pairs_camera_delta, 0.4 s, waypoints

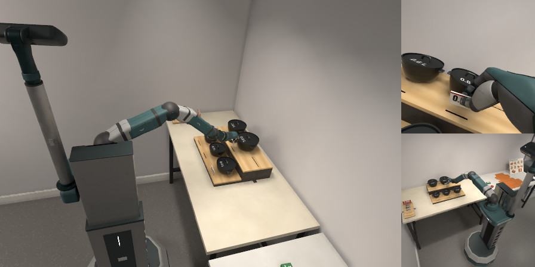R 219 51 1676, 20 48 86, 95 -31 -4, 0, tips 15 39 124, 20 52 125, 4 54 125. Base. Camera 1151, 7 -82 -57

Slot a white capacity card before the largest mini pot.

position x=+0 y=+26 z=+13 rotation rx=+0.0 ry=+0.4 rz=+0.3 thumb thumb_x=+1 thumb_y=+11 thumb_z=-4 index index_x=+0 index_y=-7 index_z=-2 middle middle_x=+0 middle_y=-2 middle_z=-2
